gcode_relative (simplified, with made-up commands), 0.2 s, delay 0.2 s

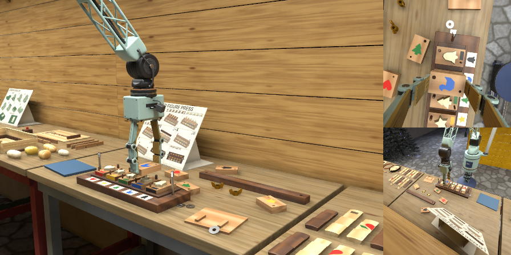R 827 -85 956, 0 -1 -100, -100 -1 0, 91. Base. Camera -4 -1063 1306, 73 66 -17, 67 -74 -1

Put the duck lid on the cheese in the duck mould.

G91 G1 X0.0 Y0.0 Z0.0 A0.0 B0.0 C0.0 S83.1
